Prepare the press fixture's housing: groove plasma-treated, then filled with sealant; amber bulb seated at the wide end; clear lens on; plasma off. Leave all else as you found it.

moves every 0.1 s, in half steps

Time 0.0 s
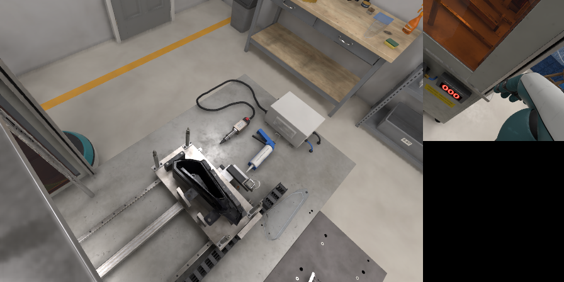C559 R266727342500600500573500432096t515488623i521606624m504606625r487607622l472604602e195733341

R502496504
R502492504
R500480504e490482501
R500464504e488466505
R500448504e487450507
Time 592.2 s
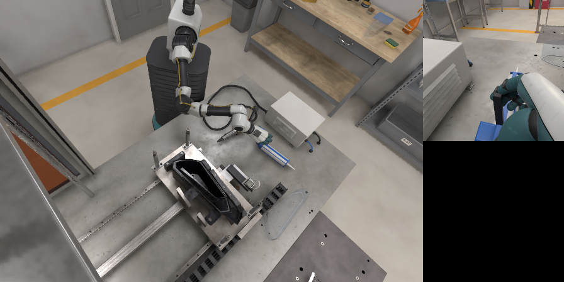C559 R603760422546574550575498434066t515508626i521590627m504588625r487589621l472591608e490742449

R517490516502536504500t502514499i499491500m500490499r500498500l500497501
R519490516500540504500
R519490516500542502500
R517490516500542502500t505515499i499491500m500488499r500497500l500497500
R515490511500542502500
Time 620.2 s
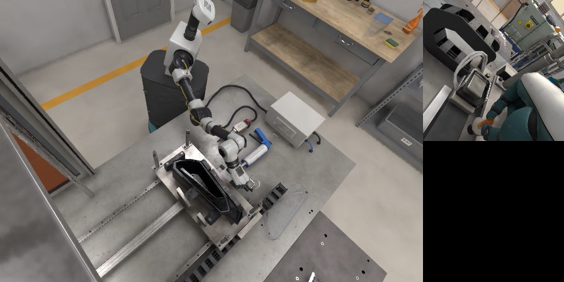C559 R563765347500598482567486427001t515535624i516556625m506545563r490542556l478542551e512751439

R499496506487502515500
R501496506487504513500
R499496506491502509500
hold
hold
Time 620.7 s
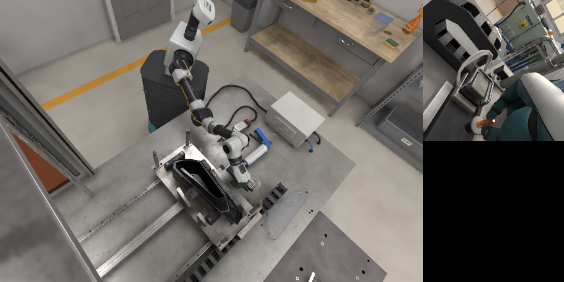C559 R563765347491596474567486427001t515535624i516556625m506545563r490542556l478542551e514754440

hold
hold
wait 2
R498496502
hold
hold
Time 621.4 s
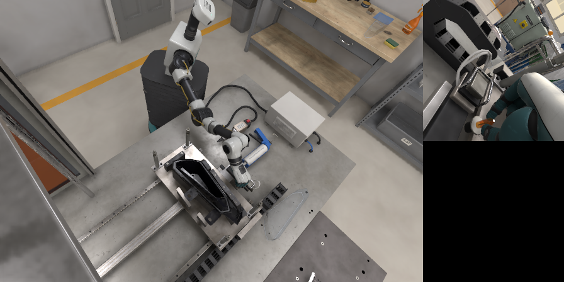C559 R563765347491596474567486427001t515535624i516556625m506545563r490542556l478542551e514753440

hold
R497486506
R499474508
R499456510
R497446516
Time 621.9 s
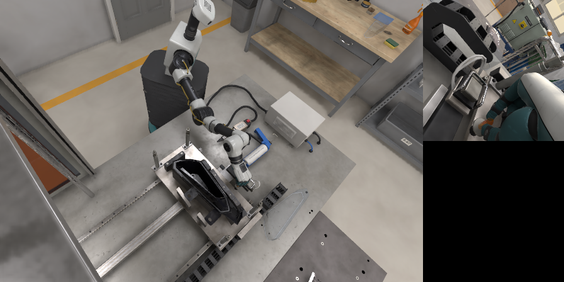C559 R563761348491596474567486427001t515535624i516556625m506545563r490542556l478542551e515751441

R486440539504496502500
R476438564507492507500
R464440583509490509500
R464444583509490507500
R475462560508494505500
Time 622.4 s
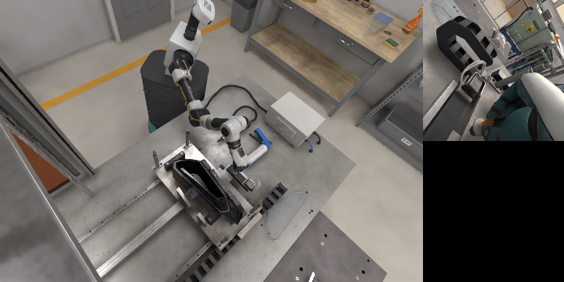C559 R557748363488597478572493431000t515535624i516556625m506545563r490542556l478542551e511753439

R487480529
hold
hold
R498496504
R497492506
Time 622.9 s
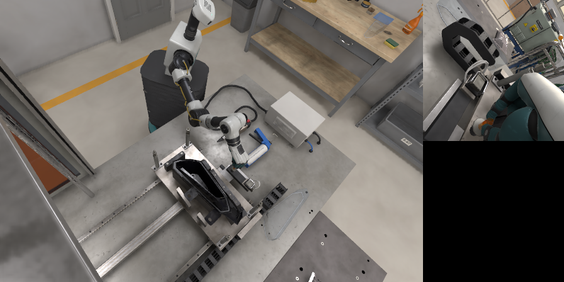C559 R556747364488597479572495431000t515535624i516556625m506545563r490542556l478542551e510753439

R496484504e502488502
R496474504e502476504
R496464504e499462506
R498456504e499452508
R498448504e499442510
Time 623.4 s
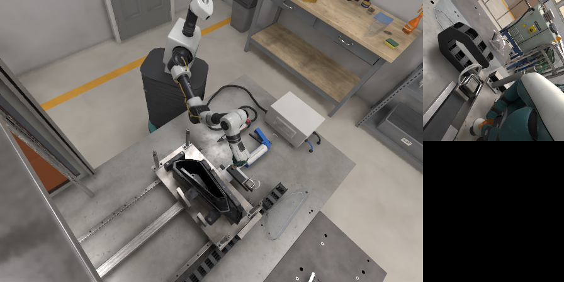C559 R556740365488597479572494431000t515535624i516556625m506545563r490542556l478542551e510747440

R498442504e501434512
R498436504e503430512
R500432502500500498500e507426513
R500442502e503436510
R500450502498500500500e501442510
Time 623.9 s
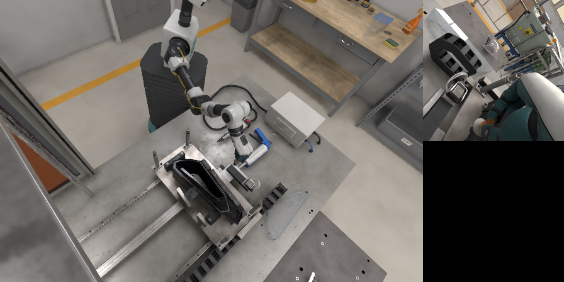C559 R556726365489597479572494431000t515535624i516556625m506545563r490542556l478542551e511730442

R500452504e499444510
R498448504e499438510
R498446504t500510497e497436508
R498446504e499436508
R500450504e499438508
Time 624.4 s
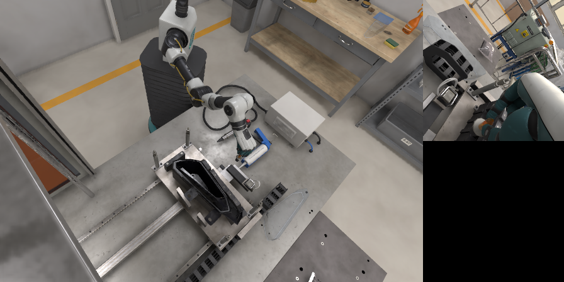C559 R556714365488597479572494431000t515535624i516556625m506545563r490542556l478542551e511717445

R500450504500500500500e499438508
R500448504e499436508
R498446504e499436506
R498450504e497440506
R498450504e497440506
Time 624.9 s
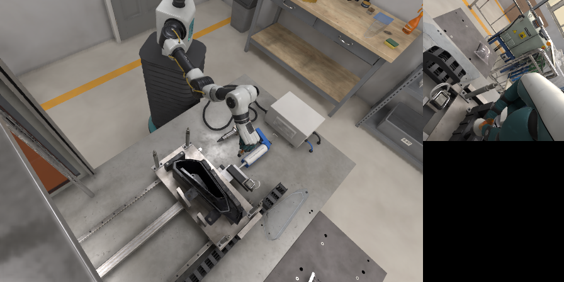C559 R556703365488597479572494431000t515535624i516556625m506545563r490542556l478542551e510703447

R500450504e497438506
R500446504e499434506
R500448504e500436504
R498446504e500436504
R498448504e500440504
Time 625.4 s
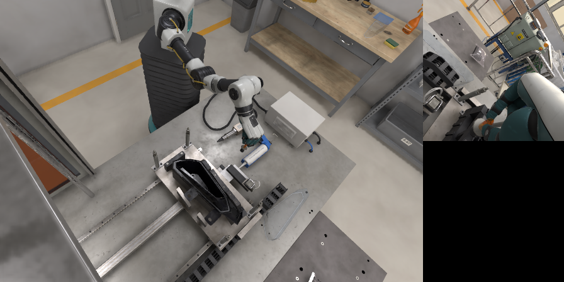C559 R556691364488597479572494431000t515535624i516556625m506545563r490542556l478542551e510688448

R498452504500500500500e500444502
R498456504e500446502
R500456504e498448502
R500452504e498446502
R498452504e498446502
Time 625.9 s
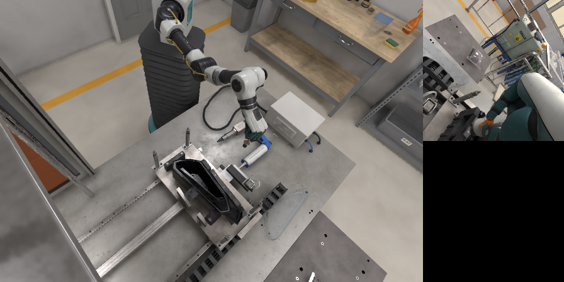C559 R556680364488597479572494431000t515535624i516556625m506545563r490542556l478542551e510676449

R498460504e496454500
R498470504e496464500
R498478504e496472500
R498486504
hold
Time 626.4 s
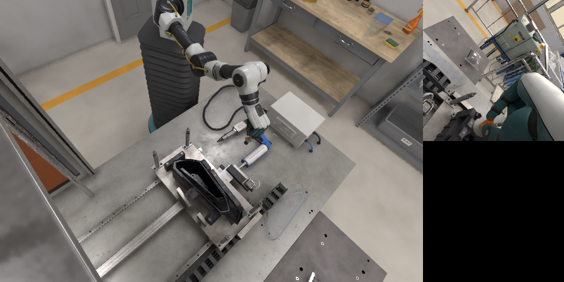C559 R556675364488597479572494431000t515535624i516556625m506545563r490542556l478542551e509669449

hold
hold
hold
hold
B499499500
Rt502510497 B497495500
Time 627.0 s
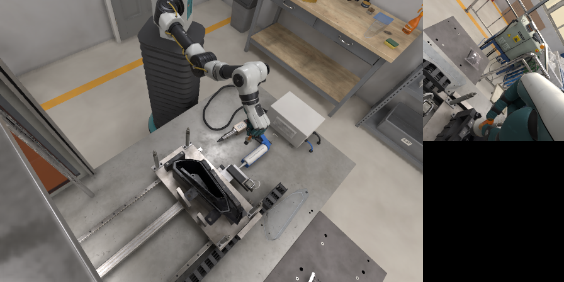C559 R556675364488597479572494431000t515535624i516556625m506545563r490542556l478542551e509670449

B493489500
R494496501500500500500 B488481500
B484475500
B481470500
R494496501 B479467500
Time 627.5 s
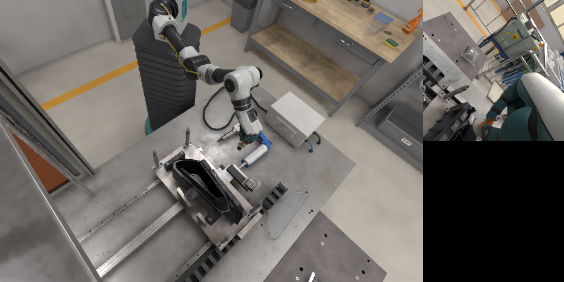C559 R547675356488597479572494431000t515535624i516556625m506545563r490542556l478542551e500669441

B478466500
B478466500
B479467500
B481470500
B484474500
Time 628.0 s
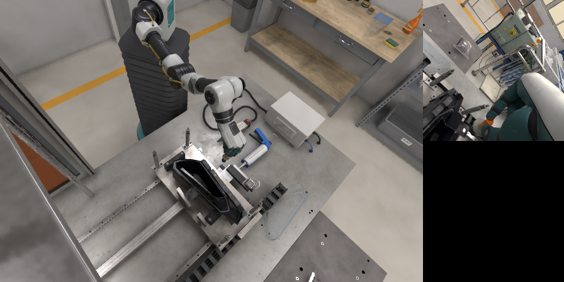C559 R532675343488597479572494431000t515535624i516556625m506545563r490542556l478542551e486670428

B487479500
B491486500
hold
hold
hold
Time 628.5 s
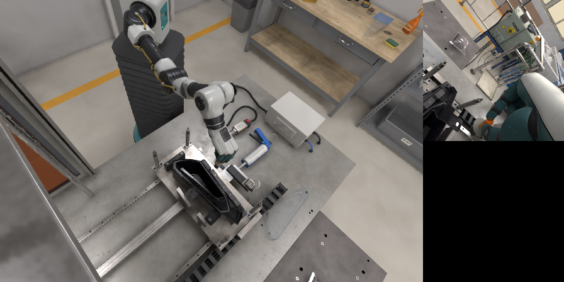C559 R527675338488597479572494431000t515535624i516556625m506545563r490542556l478542551e480670423

hold
hold
hold
R492496501500500500500
hold
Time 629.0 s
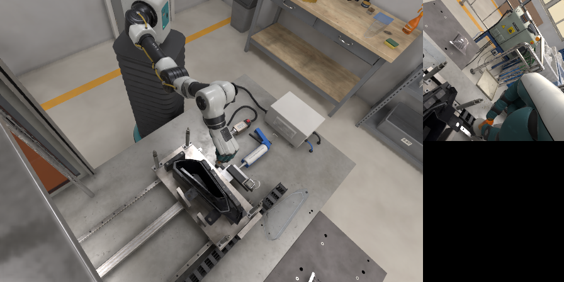C559 R527675338488597479572494431000t515535624i516556625m506545563r490542556l478542551e480669423

hold
R501494506
hold
R496498504
R485528511508490501500
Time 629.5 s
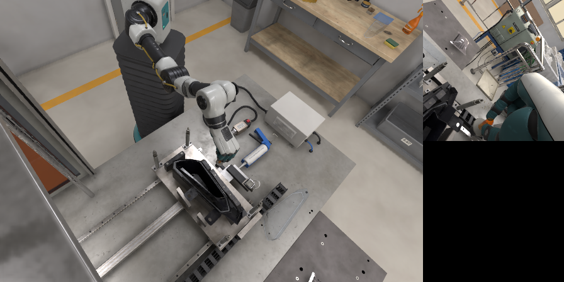C559 R527675339487597479573495431000t515535624i516556625m506545563r490542556l478542551e480669423

R472564522518478504500
R463592529524468506500
R461600531526464506500
R459602532526464504500
R459602534526464504500
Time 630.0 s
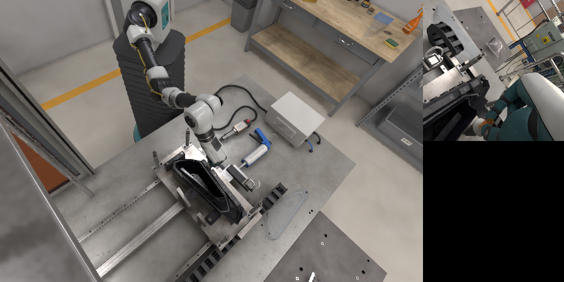C559 R520696344487599493586508450000t515535624i516556625m506545563r490542556l478542551e467681418

R456604538526464502500
R456606540524464502500
R454606542524464500500
R454604542522466500500
R467572531516476497500
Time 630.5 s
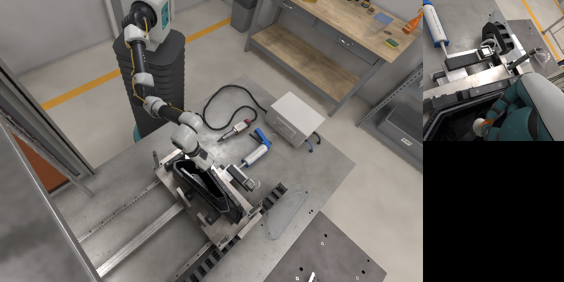C559 R510722353484598508596517480000t515535624i516556625m506545563r490542556l478542551e448689415

R482534518508488499500
R495502508
hold
hold
hold
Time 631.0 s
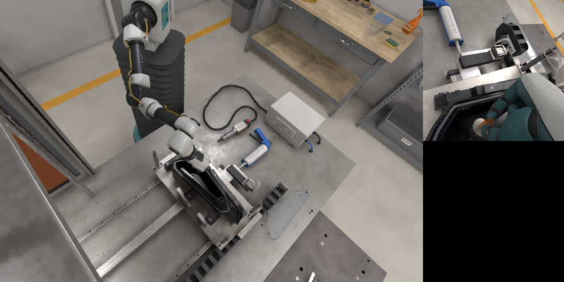C559 R508726355485598510598517486000t515535624i516556625m506545563r490542556l478542551e445690415

R496530504
R496560504498500498500
R495572506
R498554504
R498540504498500498500
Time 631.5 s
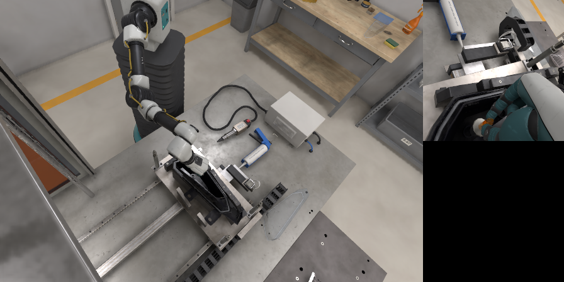C559 R508738355485598510598516486000t515535624i516556625m506545563r490542556l478542551e444694416

R498532504
R498518504
hold
Rt500511496i501492497
hold
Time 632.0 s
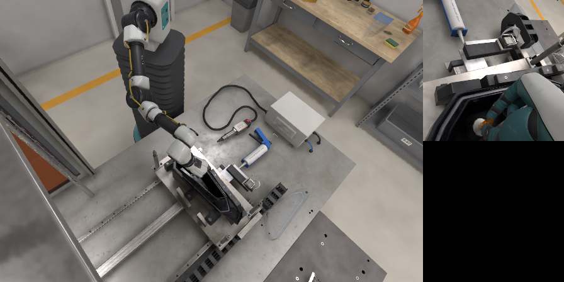C559 R508743355486599509598515486000t515535624i516556625m506545563r490542556l478542551e444696417

hold
hold
hold
R500496504
hold
Rt502509497i502490497
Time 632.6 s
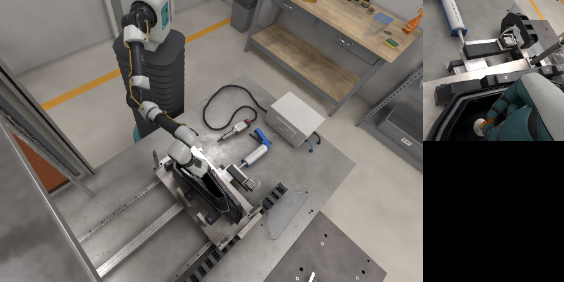C559 R508743355486599509598515485000t514536623i516557625m506545563r490542556l478542551e444696417

hold
hold
R498508504500502498500
R498522502502502498500
R498530502502502496500
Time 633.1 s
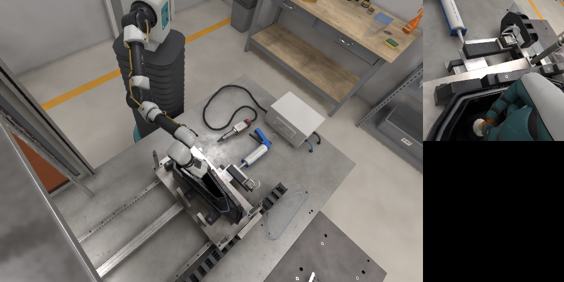C559 R508745355487599510598515485000t515536623i517557625m506545563r490542556l478542551e444696417

R500526500
R496518498500500498500
R494508497
R496500500
hold
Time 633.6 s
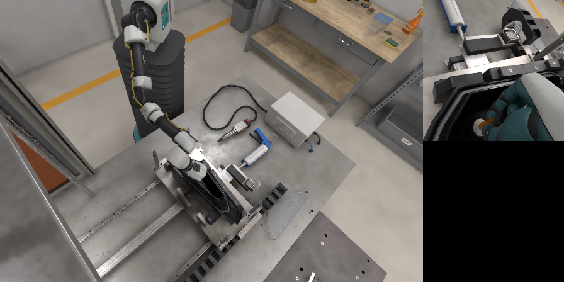C559 R508750354488599511598513485000t515536623i517557625m506545563r490542556l478542551e447697418

hold
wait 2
R496496504498500498500
hold
R496498504498500498500
R500498504498500498500
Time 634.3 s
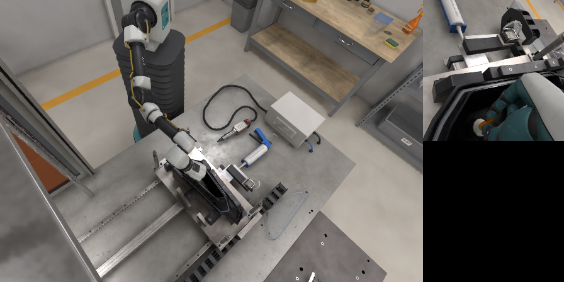C559 R507750354489599510598512485000t515536623i517557625m506545563r490542556l478542551e445697418

R500500504
R498500504
R498500504
R498496504
hold
